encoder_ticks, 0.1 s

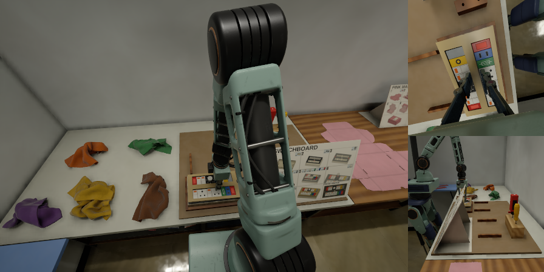R joints -16 32 -10 140 34 11 62, 334 38 89, 0 1 -100, -100 -2 0, 26. Torso joints 423. Base. Camera 0 129 780, 69 -5 -73, -8 -100 0
1864,2406,1929,3636,2439,2174,2754,26,423,0,0,2048

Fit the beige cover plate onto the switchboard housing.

1867,2406,1933,3641,2441,2170,2753,26,423,0,0,2048
